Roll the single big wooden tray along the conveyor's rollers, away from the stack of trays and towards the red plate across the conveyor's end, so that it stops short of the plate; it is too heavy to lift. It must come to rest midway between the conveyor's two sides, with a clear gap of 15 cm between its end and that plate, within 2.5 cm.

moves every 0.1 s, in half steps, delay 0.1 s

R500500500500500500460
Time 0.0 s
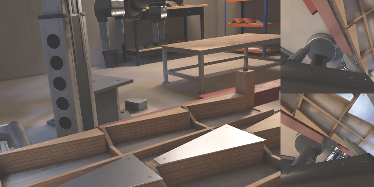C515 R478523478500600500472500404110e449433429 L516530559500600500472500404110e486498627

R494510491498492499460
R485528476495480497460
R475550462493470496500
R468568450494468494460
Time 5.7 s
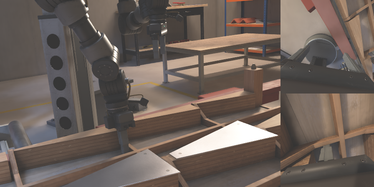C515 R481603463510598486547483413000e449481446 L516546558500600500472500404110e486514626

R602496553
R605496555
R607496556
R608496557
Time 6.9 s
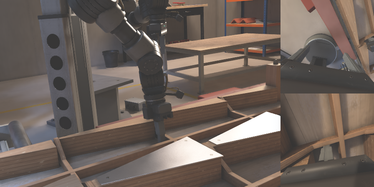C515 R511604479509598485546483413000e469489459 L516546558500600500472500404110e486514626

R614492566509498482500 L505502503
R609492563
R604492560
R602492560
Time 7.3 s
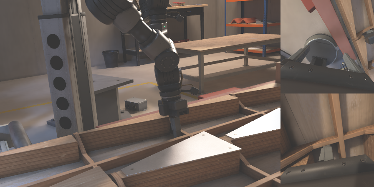C515 R525604486511598486547482413000e479491467 L516546559500600500472500404110e486514627

R602490560
R603490561
R605488562
R601488562
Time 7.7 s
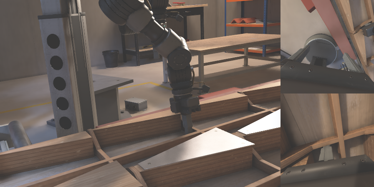C515 R535604491511598486546482413000e487492476 L516546558500600500472500404110e486514627

R597488560
R589488557
R584488554
R578488549
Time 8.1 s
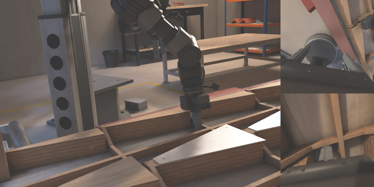C515 R544604496510598485546482413000e494493486 L516546558500600500472500404110e486514627

R572488547
R563488542
R557488538
R548490532
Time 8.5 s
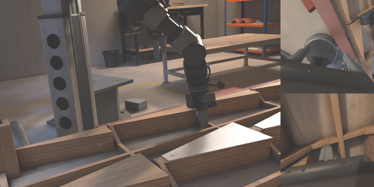C515 R549604499511598486546482413000e498492492 L516546559500600500472500404110e486514627

hold
hold
R523490520
R505490511
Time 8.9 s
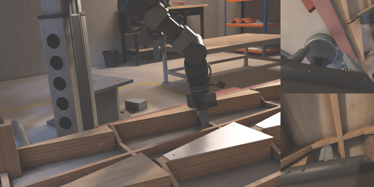C515 R550604499512598486546482413000e499492493 L516546559500600500472500404110e486514627

R490484501e470494437
R476474489
R464450478
R461424476501500498540
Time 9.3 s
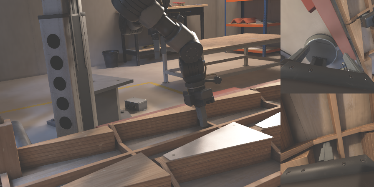C515 R547600499517598489546482413000e495491482 L517546559500600500473500404110e486514627

R469400482501500498540
R476390486500500500540
R481392490502500501540e488458442
R485400490502500501540e498458453
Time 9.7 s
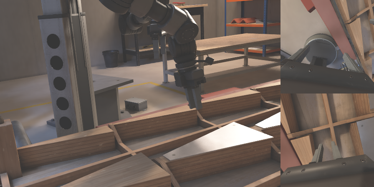C515 R540580495518598489545482413034e486484465 L516546558500600500472500404110e486514626

R488420492500500500540
R493442496499500502540
R497468498499500502540
hold
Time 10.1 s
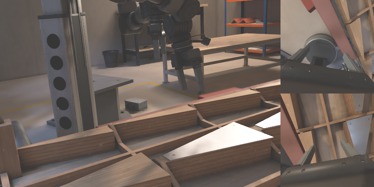C515 R538565494518598489545482413092e486478457 L516546559500600500472500404110e486514626

hold
R500500500
hold
hold
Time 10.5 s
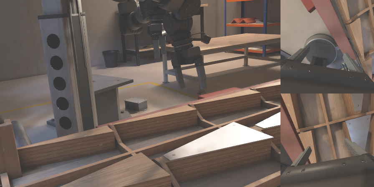C515 R538564493518598489545482413110e486477457 L516546559500600500472500404110e486514626

hold
hold
hold
hold
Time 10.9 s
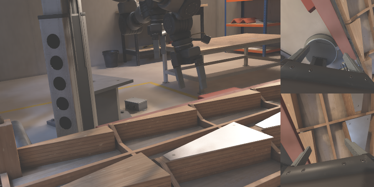C515 R538564493517598489545482413110e486477457 L516546559500600500472500404110e486514627

hold
hold
hold
hold
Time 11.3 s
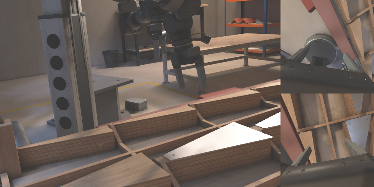C515 R538564493517598489545482413110e486477457 L516546559500600500472500404110e486514627

done
